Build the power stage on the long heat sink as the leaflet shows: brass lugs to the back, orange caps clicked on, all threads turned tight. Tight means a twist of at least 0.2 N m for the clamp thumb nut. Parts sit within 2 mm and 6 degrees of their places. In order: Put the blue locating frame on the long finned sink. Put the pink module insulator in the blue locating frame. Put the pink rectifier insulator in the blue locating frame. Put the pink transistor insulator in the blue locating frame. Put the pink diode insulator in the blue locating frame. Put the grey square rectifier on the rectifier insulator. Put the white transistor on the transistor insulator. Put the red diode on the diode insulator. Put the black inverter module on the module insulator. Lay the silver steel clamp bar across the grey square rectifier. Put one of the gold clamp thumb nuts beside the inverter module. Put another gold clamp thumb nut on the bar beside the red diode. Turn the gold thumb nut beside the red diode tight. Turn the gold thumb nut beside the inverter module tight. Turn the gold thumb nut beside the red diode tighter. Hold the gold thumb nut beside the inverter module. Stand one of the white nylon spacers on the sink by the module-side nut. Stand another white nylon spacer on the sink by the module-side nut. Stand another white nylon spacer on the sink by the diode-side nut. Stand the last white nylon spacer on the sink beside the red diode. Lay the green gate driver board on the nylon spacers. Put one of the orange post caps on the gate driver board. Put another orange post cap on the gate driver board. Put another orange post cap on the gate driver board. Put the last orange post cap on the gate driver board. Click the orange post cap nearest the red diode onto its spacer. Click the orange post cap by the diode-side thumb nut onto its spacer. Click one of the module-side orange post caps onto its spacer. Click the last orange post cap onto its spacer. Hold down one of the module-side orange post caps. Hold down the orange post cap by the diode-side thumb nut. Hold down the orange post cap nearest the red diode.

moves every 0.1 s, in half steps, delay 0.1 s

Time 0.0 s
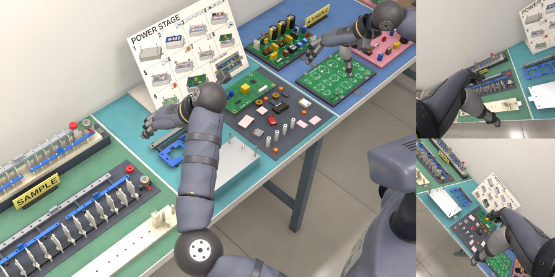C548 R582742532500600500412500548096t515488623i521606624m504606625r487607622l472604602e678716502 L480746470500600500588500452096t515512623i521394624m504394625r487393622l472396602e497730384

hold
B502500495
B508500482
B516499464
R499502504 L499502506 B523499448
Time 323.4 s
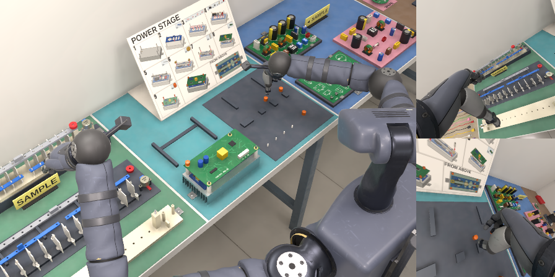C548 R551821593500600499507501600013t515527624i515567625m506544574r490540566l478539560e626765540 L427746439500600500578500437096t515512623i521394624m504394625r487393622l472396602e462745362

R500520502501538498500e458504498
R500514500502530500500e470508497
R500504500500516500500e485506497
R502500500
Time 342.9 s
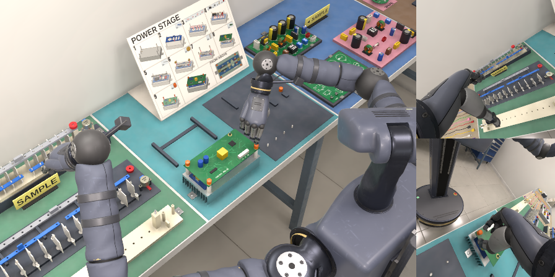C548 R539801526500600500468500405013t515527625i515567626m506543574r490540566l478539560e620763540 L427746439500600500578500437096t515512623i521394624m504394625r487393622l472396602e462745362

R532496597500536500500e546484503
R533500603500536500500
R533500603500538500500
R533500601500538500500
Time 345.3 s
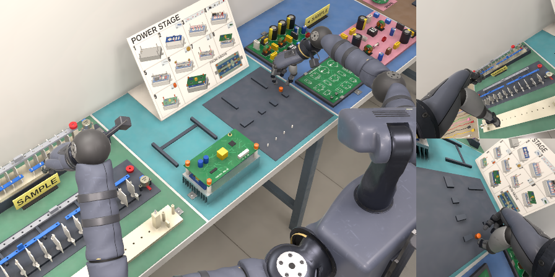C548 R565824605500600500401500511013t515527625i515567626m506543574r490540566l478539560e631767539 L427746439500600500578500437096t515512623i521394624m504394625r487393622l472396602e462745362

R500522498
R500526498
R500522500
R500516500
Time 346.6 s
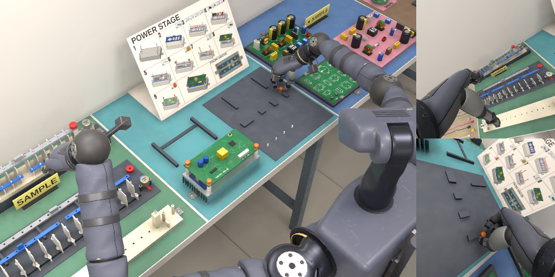C548 R565830605500600500401500511004t515533625i516559627m506543574r490540566l478539560e629770539 L427746439500600500578500437096t515512623i521394624m504394625r487393622l472396602e462745362

Rt500505498i500494497m500500499
Rt501510496i501489495m501500497r500500497l501500498
Rt501515494i502485493
R500494500t502515495m500500497r500500497l501500497
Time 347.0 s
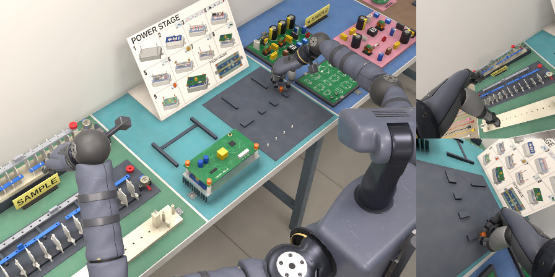C548 R565830605500600500401500511002t515533624i516557626m506544572r490540564l479539558e629770539 L427746439500600500578500437096t515512623i521394624m504394625r487393622l472396602e462745362

R500480498t502516495m500500497r500500497
R500462498t502515496m500500497l501500498
R499444496m500500497r500500497l500500498
R491428488
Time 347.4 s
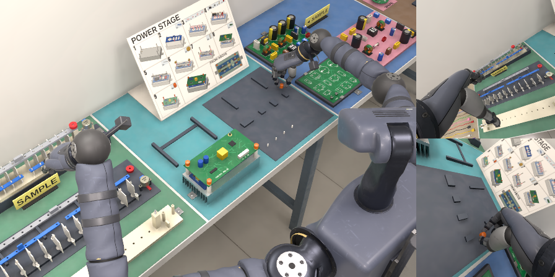C548 R565822604500600500401500511002t515534624i516557626m506544569r490540561l479540555e631767539 L427746439500600500578500437096t515512623i521394624m504394625r487393622l472396602e462745362

R484416475t502515495m500500497r500500497l500500498
R473420457e535460500
R463432441m500500497r500501498l500501498
R454454427
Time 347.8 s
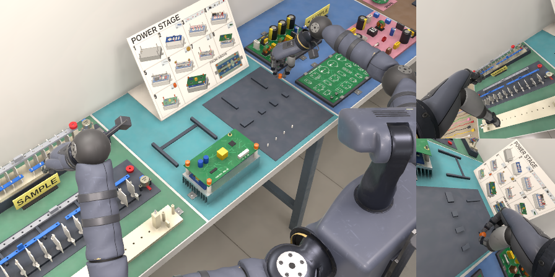C548 R561808598500600500401500511002t515534624i516557626m506544566r490540558l479540554e636761539 L427746439500600500578500437096t515512623i521394624m504394625r487393622l472396602e462745362

R446476420m500500497r500501498l500501498
R445490417
R443496415
R444498415m500501499r499502499l500501499
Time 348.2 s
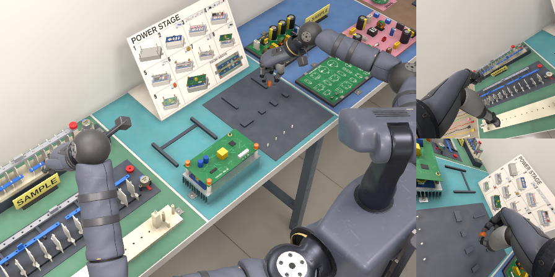C548 R548803579500600500401500511002t515534624i516557626m507544563r490541556l478541551e640759539 L427746439500600500578500437096t515512623i521394624m504394625r487393622l472396602e462745362

R444500415e488490503
R444500415
R443500415
R443500415
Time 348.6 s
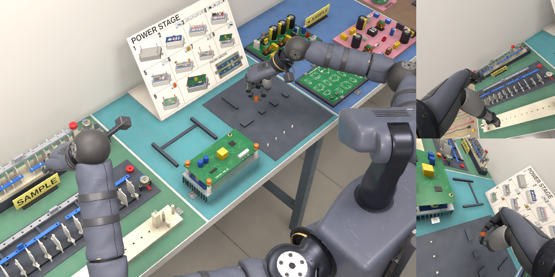C548 R537803563500600500401500511002t515534624i516557626m507545562r490543556l478542551e638757539 L427746439500600500578500437096t515512623i521394624m504394625r487393622l472396602e462745362

R444500415
R447500416
R448500420e455496503
R455500431e453492501
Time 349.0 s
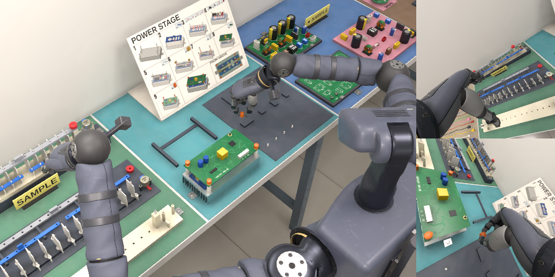C548 R524803543500600500401500511002t515534624i516557626m507545562r490543556l478542551e628757540 L427746439500600500578500437096t515512623i521394624m504394625r487393622l472396602e462745362

R462502443
R473506457
R483512473
R491510488
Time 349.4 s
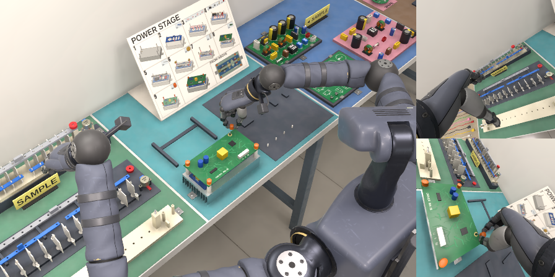C548 R518804534500600500401500511002t515534624i516557626m507545562r490543556l478542551e623757540 L427746439500600500578500437096t515512623i521394624m504394625r487393622l472396602e462745361

R497506497
hold
hold
hold
R502504500
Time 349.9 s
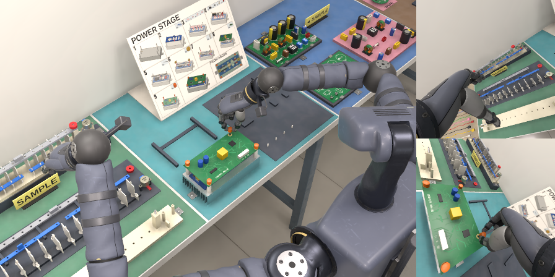C548 R517805533500600500401500511002t515534624i516557626m507545562r490543556l478542551e621758540 L427746439500600500578500437096t515512623i521394624m504394625r487393622l472396602e462745361

R502508500
hold
R500502500
R500504500
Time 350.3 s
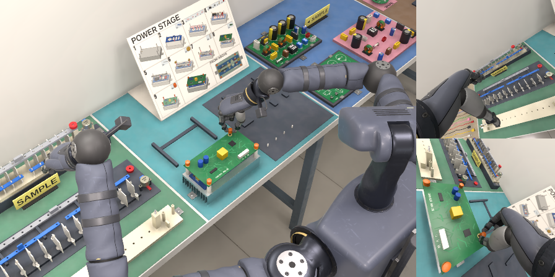C548 R518806533500600500401500511002t515534624i516557626m507545562r490543556l478542551e622758540 L427746439500600500578500437096t515512623i521394624m504394625r487393622l472396602e462745361

R500510500
R500512500
R500510500
R500506500
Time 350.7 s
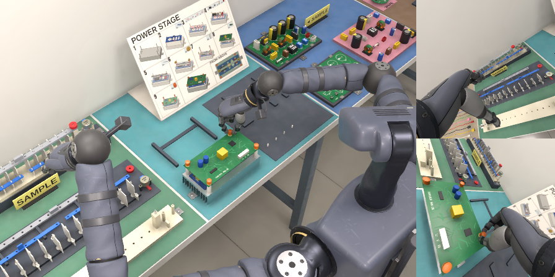C548 R518808533500600500401500511002t515534624i516557626m507545562r490543556l478542551e622759540 L427746439500600500578500437096t515512623i521394624m504394625r487393622l472396602e462745361

hold
hold
Rt502511497i502489497
Rt501504499i501496499
Rt500499500i500501500
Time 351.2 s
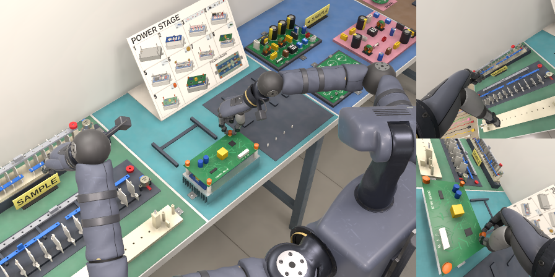C548 R518809533500600500401500511002t515534624i516558626m507545562r490543556l478542551e622759540 L427746439500600500578500437096t515512623i521394624m504394625r487393622l472396602e462745361

Rt500498500i500502499
Rt500497500i499503500
Rt500496500i499504500
Rt500494500i499507500m500499505r500500503l501498504
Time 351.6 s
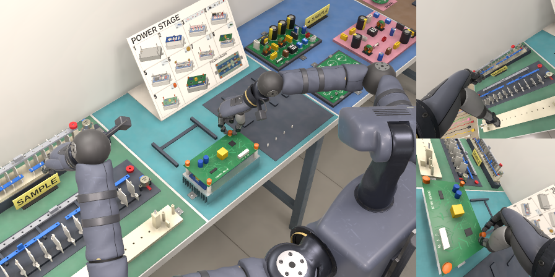C548 R518809533500600500401500511006t515531625i516560626m507545562r490543556l478542551e622759540 L427746439500600500578500437096t515512623i521394624m504394625r487393622l472396602e462745361

Rt500496500m500499504r500499504l500499503
Rt500498500m500499508r500498507l501498506
Rm500500505r500499504l500499503
Rr500501504l500500503
